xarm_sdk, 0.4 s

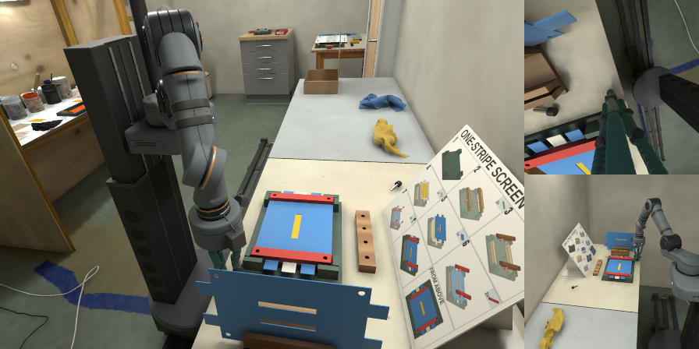R 368 -417 15, 1 4 -100, -91 -41 -3, 20. Base. Camera 583 -860 572, -22 83 -52, 97 22 -7
arm.set_servo_cartesian([367.5, -416.7, 14.7, -178.6, 1.9, -65.5])
arm.set_gripper_position(135)
base.move(0.0, 0.0, 0.0)

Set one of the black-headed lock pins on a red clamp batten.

arm.set_servo_cartesian([367.2, -419.1, 54.5, -178.0, -0.3, -67.0])
arm.set_gripper_position(64)
